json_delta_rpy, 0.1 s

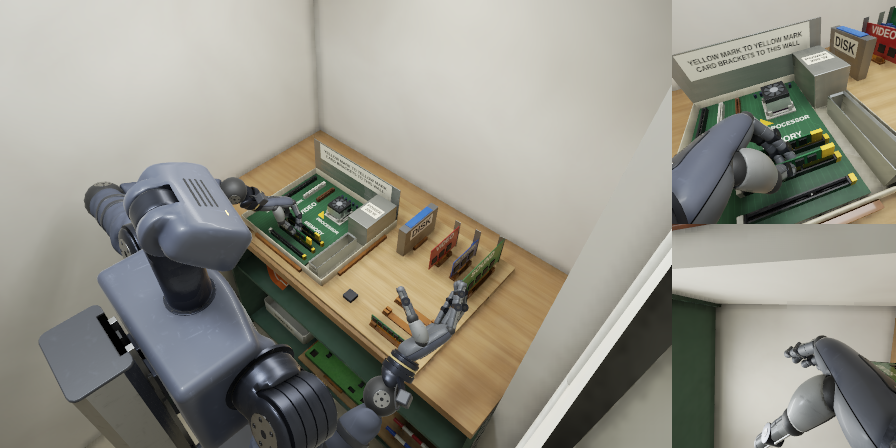R 422 -193 341, 44 58 68, 82 -57 -5, 96, tips 15 -12 123, 21 106 124, 4 106 125, -13 107 122, -28 104 102. L 468 326 65, 8 -45 -89, -100 -8 -4, 0, tips 15 -41 124, 23 -55 125, 6 -55 125, -10 -43 56, -22 -42 51. Base. Camera -61 -488 1088, 45 53 -72, 75 -66 -2

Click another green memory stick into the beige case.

{}
